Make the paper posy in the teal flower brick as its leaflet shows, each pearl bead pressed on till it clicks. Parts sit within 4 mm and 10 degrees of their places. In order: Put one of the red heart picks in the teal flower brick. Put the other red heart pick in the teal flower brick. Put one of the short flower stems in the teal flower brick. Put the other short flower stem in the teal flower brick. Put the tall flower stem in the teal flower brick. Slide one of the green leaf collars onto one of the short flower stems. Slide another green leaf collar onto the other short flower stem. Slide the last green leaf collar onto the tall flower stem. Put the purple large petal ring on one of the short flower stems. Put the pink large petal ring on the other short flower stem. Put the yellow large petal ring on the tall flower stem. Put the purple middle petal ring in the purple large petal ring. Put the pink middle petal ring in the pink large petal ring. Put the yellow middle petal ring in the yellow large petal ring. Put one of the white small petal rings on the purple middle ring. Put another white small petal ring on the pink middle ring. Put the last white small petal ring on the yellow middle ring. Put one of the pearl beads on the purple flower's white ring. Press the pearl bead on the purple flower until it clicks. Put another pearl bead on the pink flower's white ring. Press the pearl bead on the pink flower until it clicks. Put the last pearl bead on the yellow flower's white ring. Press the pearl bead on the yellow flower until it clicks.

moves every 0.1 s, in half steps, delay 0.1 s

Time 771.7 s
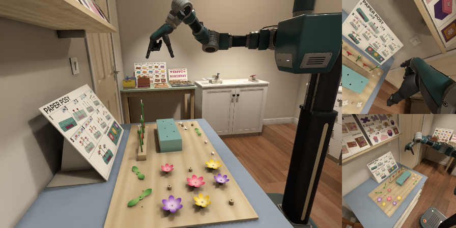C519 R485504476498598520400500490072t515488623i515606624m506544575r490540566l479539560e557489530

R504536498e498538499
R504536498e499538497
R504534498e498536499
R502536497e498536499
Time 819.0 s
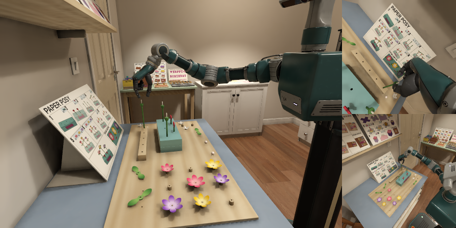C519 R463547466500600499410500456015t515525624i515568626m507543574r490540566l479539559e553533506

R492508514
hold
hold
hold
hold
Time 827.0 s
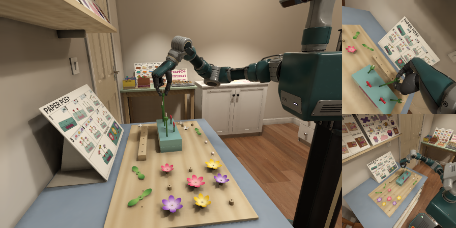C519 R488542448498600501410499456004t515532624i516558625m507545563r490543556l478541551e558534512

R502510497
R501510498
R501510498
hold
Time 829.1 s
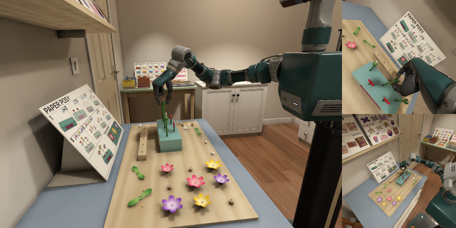C519 R488551448498600501410499456013t515527624i515566625m507545566r490542558l478540554e561539513

Rm499499505r500497504
Rm499500503r500498504l501499504
Rm500500502
Rm500500502r500500502
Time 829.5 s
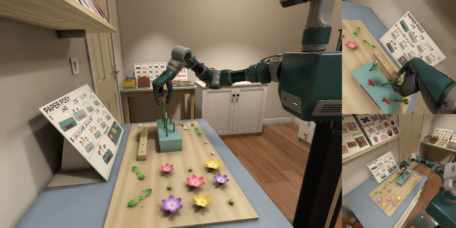C519 R488551448498600501410499456013t515526624i515567625m506543571r490540563l479539559e561539513

Rm500500502r500500502
Rm500500502
Rm500501502
hold
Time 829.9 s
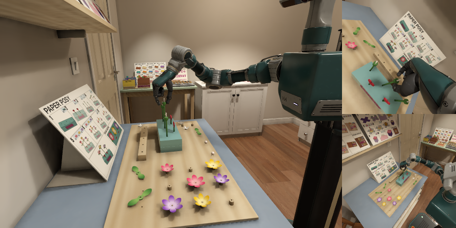C519 R488551448498600501410499456013t515526624i515567625m506542573r490540565l479539559e561539513

hold
R503490499
R503478499
R502466497
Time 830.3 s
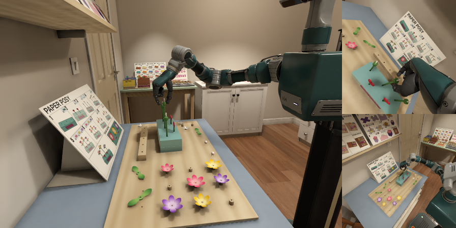C519 R488550448498600501410499456014t515526624i515567625m506543574r490540566l479539559e560538513

R502460497
R502460497
R501462498
R501474498
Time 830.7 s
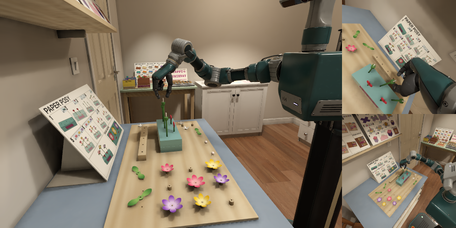C519 R488543448498600501410499456014t515526624i515567625m506543574r490540566l479539559e559535512

Re499488502
hold
hold
hold
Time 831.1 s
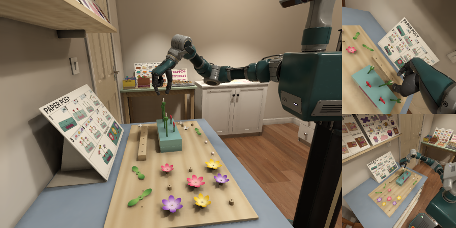C519 R488540448499600501410499456014t515526624i515567625m506543574r490540566l479539559e558533512

Ri500501500
Rt500495501i500507501
Rt499483502i499520502
Rt500471500i500529500
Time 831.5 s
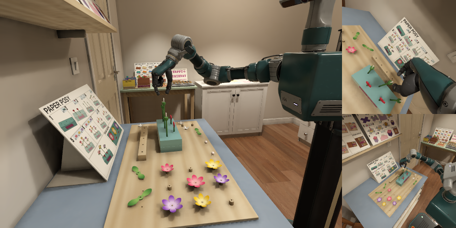C519 R488540448499600501410499456019t515524625i515572626m506543574r490540566l479539559e558533512

Rt500468498i500527498
Rt501478497i501519497
hold
hold
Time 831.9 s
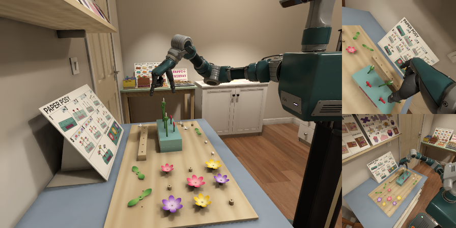C519 R488540448499600501410499456069t515490624i515604624m506543574r490540566l479539559e558533512

hold
R498498485500502500500t500502501i500497501
R494500468500504500500t500508501i500491501
R486508450500508500500t500512501i500488501
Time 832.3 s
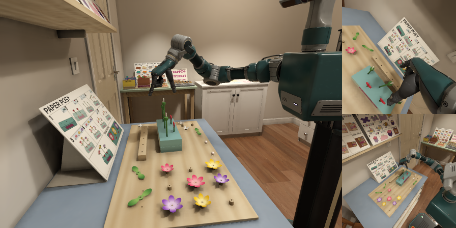C519 R488540446499600501410499457069t515489623i515602625m506543574r490540566l479539559e557533511

R483520436500510500500t500513501i500488497
R478532424500510500500i500489490
R474540415500510500500i501488483
R474548412500512500500t500501497i501490486
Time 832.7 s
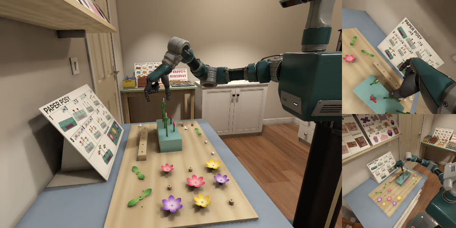C519 R482546430499600501407500464043t515504625i516582615m506543574r490540566l479539559e549535499

R474552412500512500500t500505493i501490493
R475554413500512500500t500510485i501490498
R476556416499512502500t500510484i500495500
R477560418499510502500t500509488i500495499e479516434
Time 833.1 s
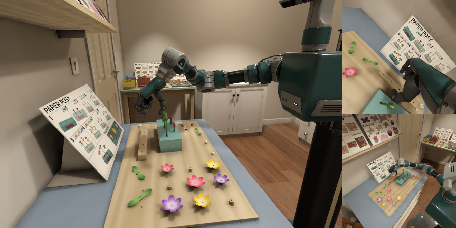C519 R476558412500600501404500473027t516514611i517570608m506543574r490540566l479539559e542539484

R478564421500510500500t501509495i500496500
R478564424500512500500t501510499
R480570425499512502500t500502500i500499500
R480572432499512502500t500499499i500498499m500500498r500501498l500501498
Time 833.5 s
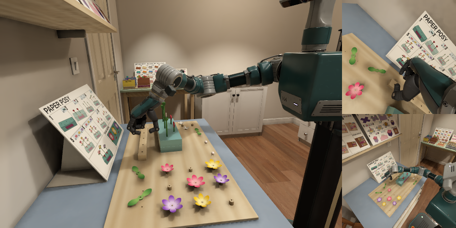C519 R471572396501600500402501481016t517524607i517566608m506543574r490540566l479539559e539543469

R483574439499510502500t500499500i500499500m499500500r500501501l501500500
R487566452499510502500t501504500m500500501l500500501
R491560464500512500500
R495548478500510500500t501505500
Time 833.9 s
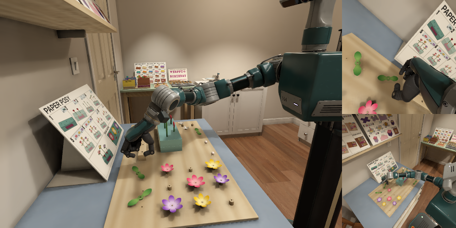C519 R468586385501600500401501489014t517525607i517566608m506543574r490541566l478539560e540548457

R499538486501506503500t500501499i500498499m500500499r500500499l500500499
R500520493t500501500i500500499m499500500r500499500l501500500
R501506498t500500499i500499499m500500499r500500499l501500500
Rt500501500i500501500m500500501r500500501
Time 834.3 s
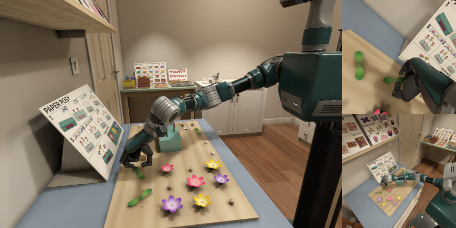C519 R467592383500600500400500491012t517527606i518565607m506543574r490540566l479539560e540551454

Rr500501500
Rr500500501
Rr500499500
R503504499r500499500
R502512501498500499500
R502518501
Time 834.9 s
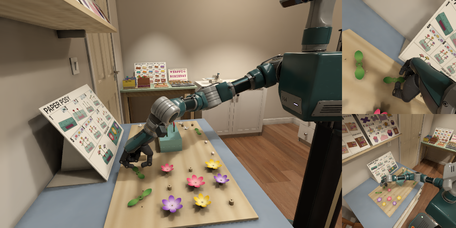C519 R467593383500600500400500491011t517528606i518566607m506543575r490540566l479539560e541551454

R500518500r500501500
R501516498
R503514499e498498496
R503510499
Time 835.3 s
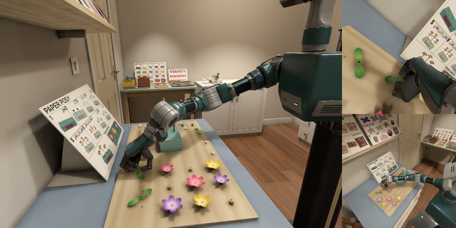C519 R467596383500600499400500491011t517528606i518566607m506543575r490540566l479539560e541553454

R502508501
hold
R503502499
Rt500502500i500498500
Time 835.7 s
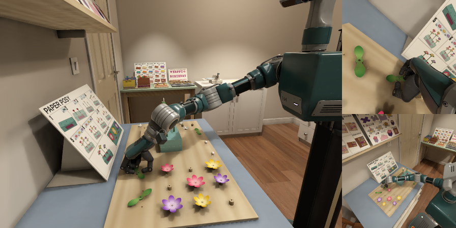C519 R467598384500600499400500491011t517528606i518566607m506543575r490540566l479539560e541553454

Rt500505500i500496500
hold
Ri500496500
Ri500496500
Rt500501500i500496500
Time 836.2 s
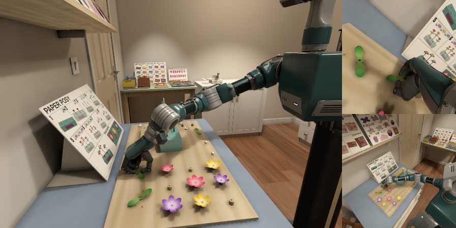C519 R467598384500600499400500491004t517533606i518561607m506543575r490540566l479539560e541553454

Rt500502500i500495500
Rt500503500i500495500
Rt500500499i500499499m500500499
Rt501501498i501498498m500500497r500500497l500500498
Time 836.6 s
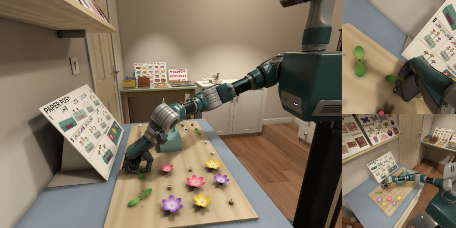C519 R467598383500600499400500491002t517533607i518558608m506543574r490540566l479539560e541553454

Rt501502498i501497498
Rt500503499m500500497r500500497l500500497
Ri500497499m500500497r500500497
Rl500501498
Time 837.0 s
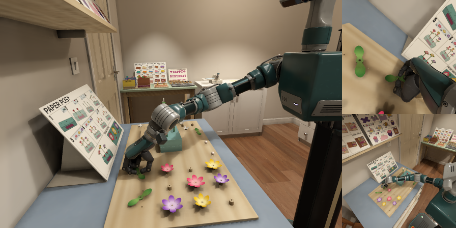C519 R467598383500600499400500491002t517533606i519558608m506543570r490540563l479539557e541553454

Rm500500498r500501498
R500498500
R500488500
R503478499
R503466499
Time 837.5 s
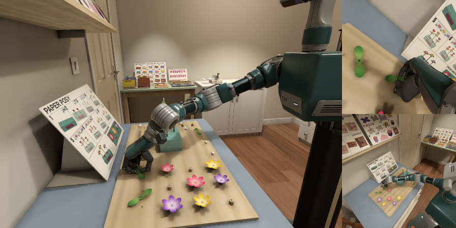C519 R467597384500600500400500491002t517533606i518558608m506543569r490541561l478540555e541552454

R502458504
R504444512
R505430522
R509416536500498500500
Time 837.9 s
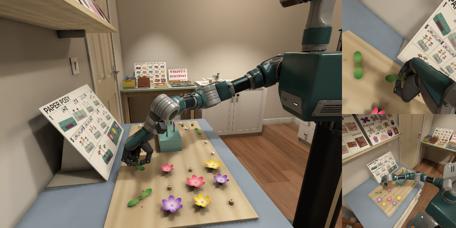C519 R468589385500600500400500491002t517533606i518558608m506543568r490541561l478540555e540549456

R512410549
R516412563501498498500e495462558
R516418570501498498500e500464563
R516424578e505468569
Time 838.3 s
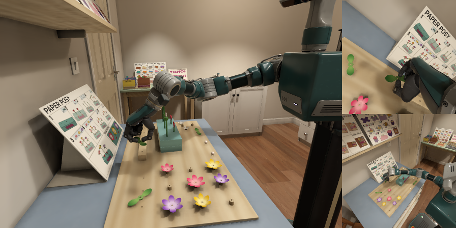C519 R470571395500600500400500490002t517533606i518558608m506543568r490541561l478540555e539542466

R519430581500498500500
R520436587
R521440590501498498500
R521448592501496498500
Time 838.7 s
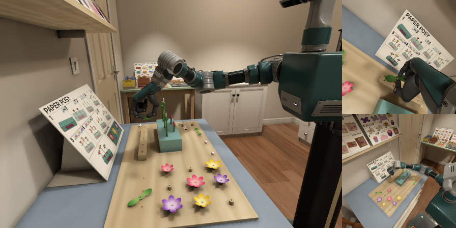C519 R474554415500600499401500489002t517533606i518558608m506543568r490541561l478540555e542536485

R522454595
R523460598
R523464598
R523474601500498500500e544490571
